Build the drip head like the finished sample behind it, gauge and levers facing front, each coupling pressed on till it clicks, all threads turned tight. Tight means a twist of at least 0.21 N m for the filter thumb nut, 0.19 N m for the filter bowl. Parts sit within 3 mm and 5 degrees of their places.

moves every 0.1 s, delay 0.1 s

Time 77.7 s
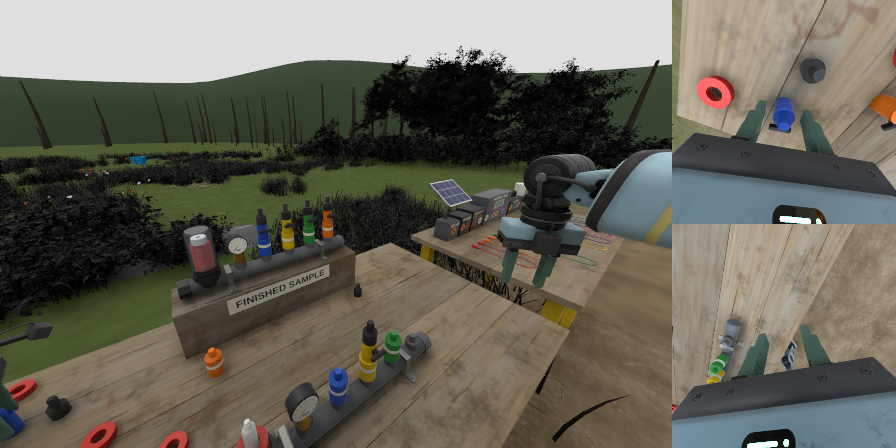C522 R595574348500600500595500469045e616531275 L353625309500600500575500434049e357557233

L500500500
hold
L500500500500500500460
L500500500500500500460
L500500500500500500460
L500500500500500500471
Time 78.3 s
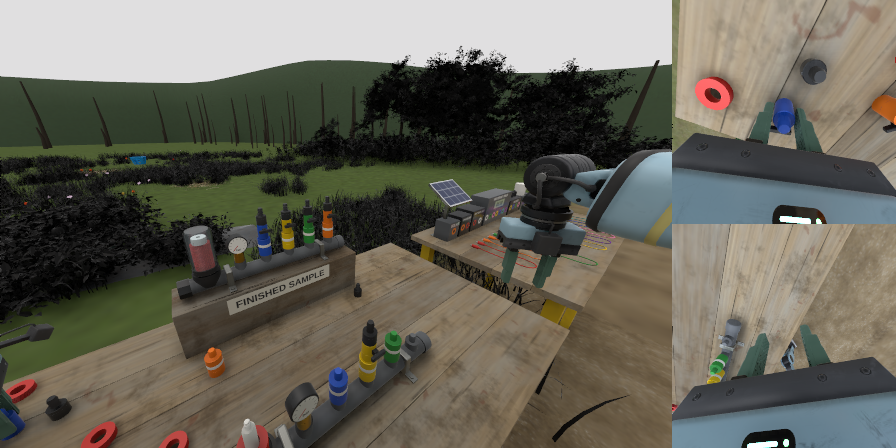C522 R595574348500600500595500469045e616531275 L353625309500600500575500434026e357557233

hold
hold
L501489500
L506476500500499500500
L521467501500495500500
L537465501499490500500
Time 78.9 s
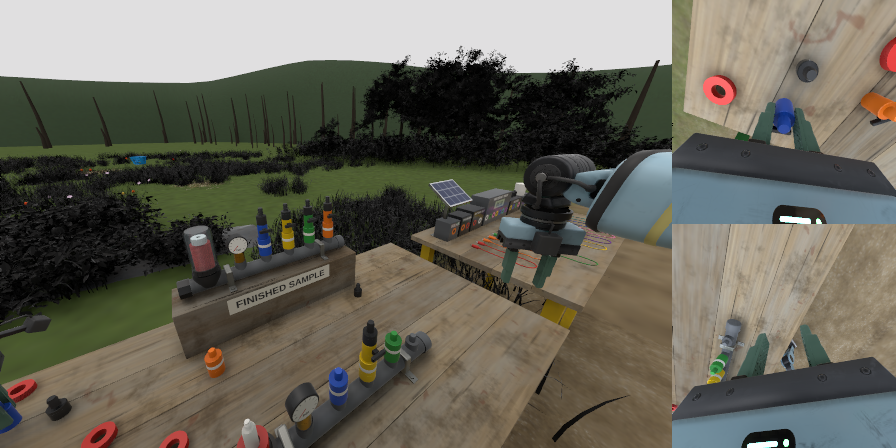C522 R595574348500600500595500469045e616531275 L355619309500600500576500435025e357557233

Re500500499 L549469502499487500500e502491507
L557476502500485500500
L561482502500484500500
L561487502499484499500
L562489503499484499500e509492527
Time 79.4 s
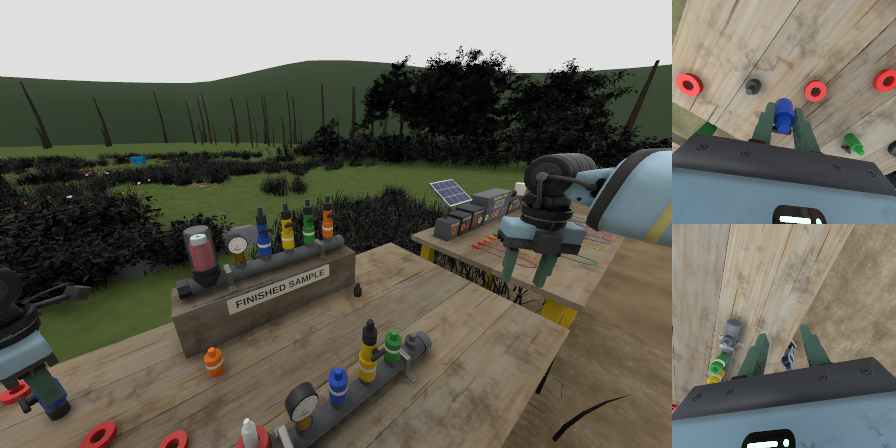C522 R595573348500600500595500469045e616531275 L384605311499600501590501457025e358553237

L562489503499484499500e511490530
L563488503500484499500e516490532
L562489503500484500500e518489534
L562488503500484500500e523486537
L561488503499483499500
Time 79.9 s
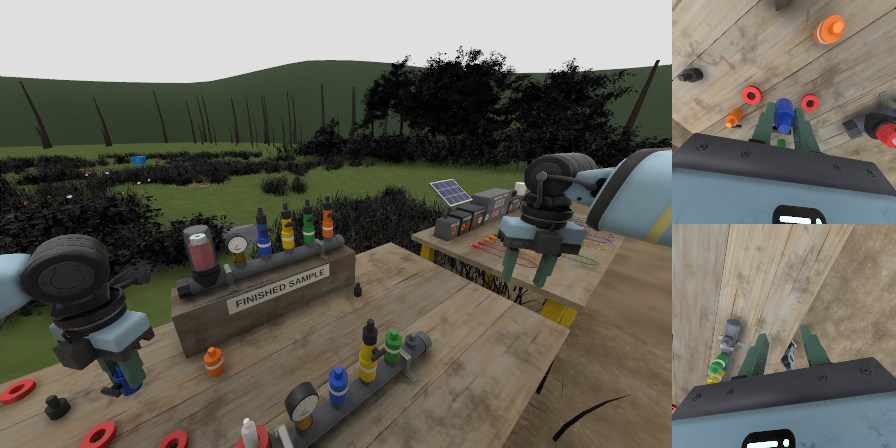C522 R595573348500600500595500469045e616531275 L418598313499600500599501485025e366547254

L562488502499483499500
L562489502500484500500
L562488503500484500500e539486536
L562488503500483499500e543483533
L562488503500483499500e544484529
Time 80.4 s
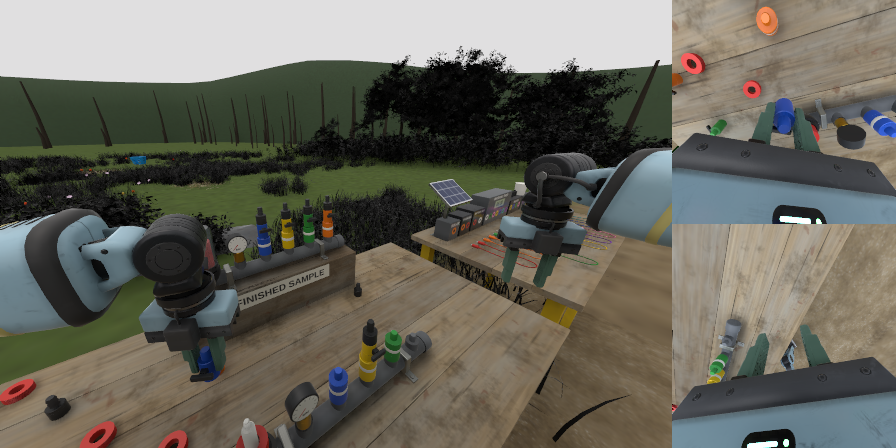C522 R595573348500600500595500469045e616530275 L452591315499600500599501516025e383540275

L561488503500484500500e548486527
L561490503500484500500e551488524
L562491503501484500500e553489520
L561497503501484500500e555493517
L557502503500485499500e552497513
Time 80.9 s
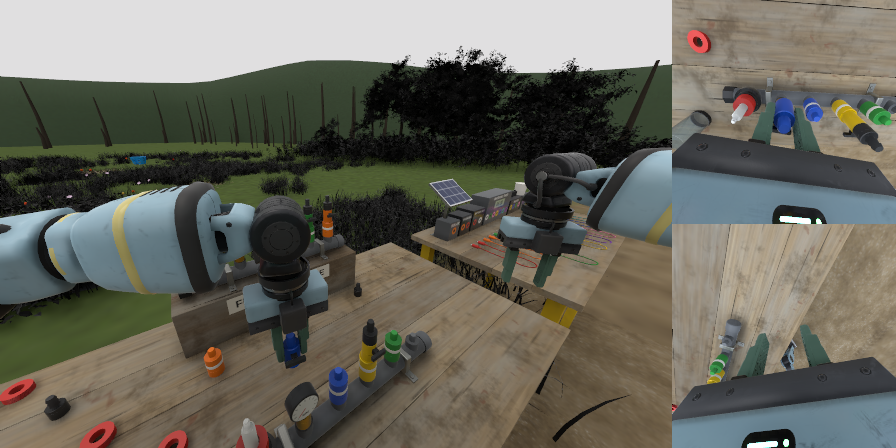C522 R595573348500600500595500469045e616530275 L485586317499600500589501545025e411533289

L541510502500490499500
L522515502500494499500
L508511501
L501505500
hold
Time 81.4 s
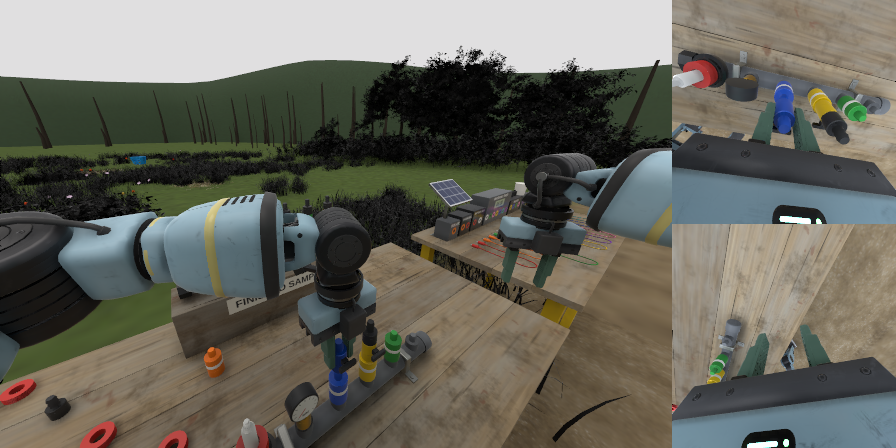C522 R595573348500600500595500469045e616531275 L501591318500600500582500557025e428534294

hold
hold
L499505501
L499511501500501500500
L499514501
L500514501500501500500
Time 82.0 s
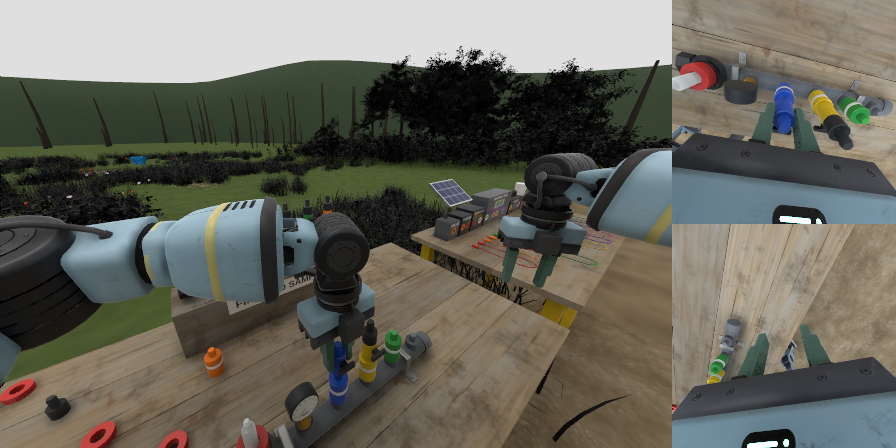C522 R595573348500600500595500469045e616531275 L501593319500600500582500557025e428535294

L500515500
L500514500
L499516500
L499520500
L499520500
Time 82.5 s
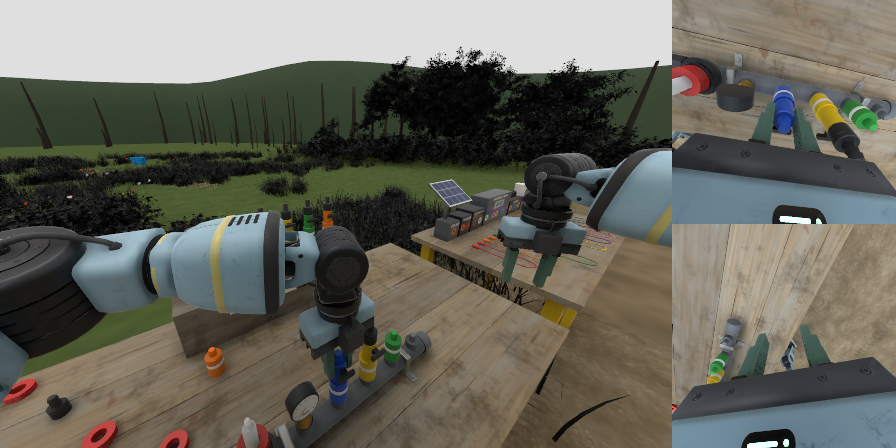C522 R595573348500600500595500469045e616531276 L501598319501600501583499556025e428538295

hold
L499520500
hold
L499518501
L499509501
L499500500e500496499
L499498500
hold
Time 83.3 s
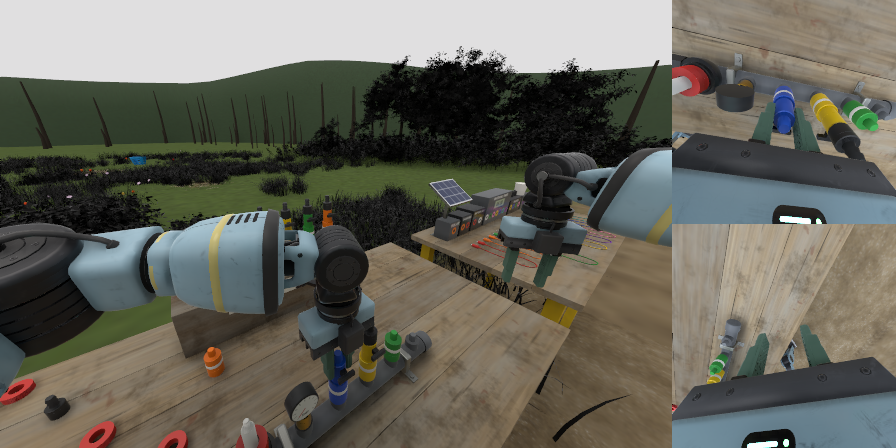C522 R595573348500600500595500469045e616530275 L501597318500600501583499556025e427537294

hold
hold
L500498500499500501513
hold
hold
